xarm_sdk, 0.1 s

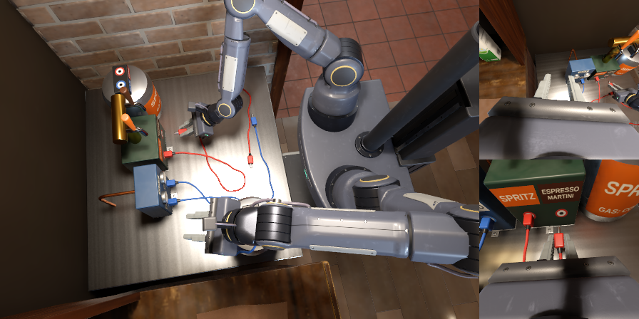R 564 -161 82, 76 2 -65, 3 -100 1, 19. L 520 213 409, 75 -16 -64, -21 -98 0, 34. Base. Camera 420 304 1142, -3 -30 -95, -99 13 -1
right.set_servo_cartesian([564.2, -161.3, 82.1, 179.3, -49.1, 2.4])
right.set_gripper_position(144)
left.set_servo_cartesian([520.3, 212.7, 408.5, -179.9, -50.2, -12.3])
left.set_gripper_position(260)
base.move(0.0, 0.0, 0.0)

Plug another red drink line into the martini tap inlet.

right.set_servo_cartesian([587.7, -167.4, 74.3, 179.1, -49.1, 2.8])
right.set_gripper_position(2)
left.set_servo_cartesian([520.2, 212.9, 408.6, -179.9, -50.2, -12.3])
